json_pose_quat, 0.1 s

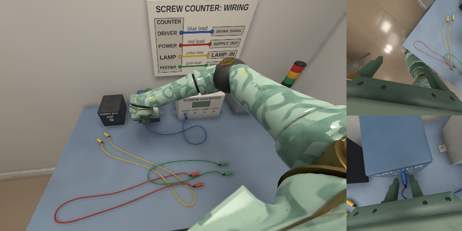R 601 -183 54, 44 -21 -87, -42 -91 0, 29. L 396 325 384, 0 0 -100, 0 -100 0, 110. Base. Head -31 46. Camera 141 -42 559, 59 -36 -72, -52 -85 0
{"right": {"position": [0.601, -0.183, 0.054], "rotation": [0.055, 0.945, -0.206, 0.247], "gripper": 0.029}, "left": {"position": [0.396, 0.325, 0.384], "rotation": [0.000, 1.000, 0.000, 0.000], "gripper": 0.110}, "base": [0.000, 0.000, 0.000], "head": [-0.549, 0.802]}

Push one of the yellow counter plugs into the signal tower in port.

{"right": {"position": [0.591, -0.178, 0.070], "rotation": [0.054, 0.946, -0.204, 0.247]}, "left": {"position": [0.395, 0.325, 0.384]}}
